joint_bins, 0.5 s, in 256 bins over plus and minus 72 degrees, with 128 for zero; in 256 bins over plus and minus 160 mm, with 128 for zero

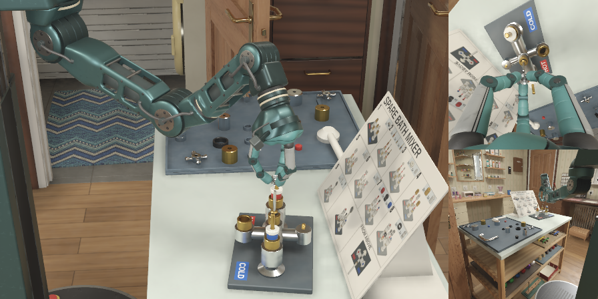R joints 35 64 73 -18 -100 -161, 546 -363 191, 0 0 -100, -46 89 0, 11, tips 0 -13 152, 13 8 152, -12 7 152. Torso joints 557. Base. Camera 382 -1628 956, 4 87 -48, 100 -5 -1

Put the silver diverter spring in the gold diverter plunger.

128 127 128 128 129 129 0 128 128 128 128 128 128 128 128 128 128 128 128 128
